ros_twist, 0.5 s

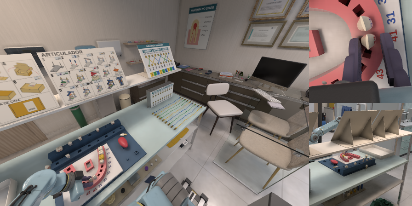R 402 222 68, -1 -58 -81, -100 3 -1, 23. Base. Camera 5 124 696, 61 -57 -56, -68 -73 0

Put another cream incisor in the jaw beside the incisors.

twist: {linear: {x: 0.065, y: -0.005, z: 0.076}, angular: {x: 0.06, y: 0.35, z: 0.59}}
gripper: {position: 0.026}
cmd_vel: {linear: {x: 0.000, y: 0.000}, angular: {z: 0.000}}
